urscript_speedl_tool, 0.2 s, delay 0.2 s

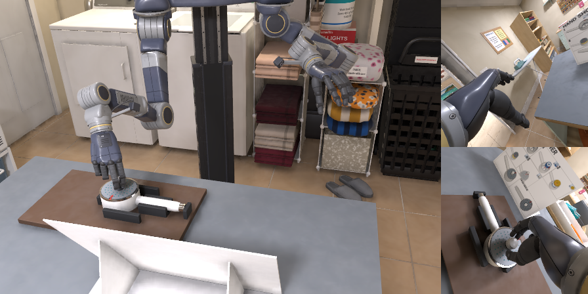R -308 623 918, -1 100 0, 36 1 -93, 33, tips 15 23 124, 24 70 125, 7 71 125, -10 40 66, -22 39 59. L 294 476 1040, 17 82 -55, -25 57 78, 96, tips 15 12 123, 21 -106 124, 4 -106 125, -13 -107 122, -28 -104 102. Base. Camera 726, -2 50 87, 100 4 0

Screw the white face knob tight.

speedl(in_tool([0.001, 0.000, -0.005, -0.01, 0.00, -1.79]), a=5) # right
rq_move(168) # right
set_thumb([0.000, 0.000, 0.000]) # right
set_index([0.000, 0.000, 0.000]) # right
set_middle([0.000, 0.000, 0.000]) # right
set_ring([0.000, 0.000, 0.000]) # right
set_little([0.000, 0.000, 0.000]) # right
speedl(in_tool([0.000, 0.000, 0.000, 0.00, 0.00, 0.00]), a=5) # left
rq_move(0) # left
set_thumb([0.000, 0.000, 0.000]) # left
set_index([0.000, 0.000, 0.000]) # left
set_middle([0.000, 0.000, 0.000]) # left
set_ring([0.000, 0.000, 0.000]) # left
set_little([0.000, 0.000, 0.000]) # left
set_base([0.000, 0.000, 0.00])
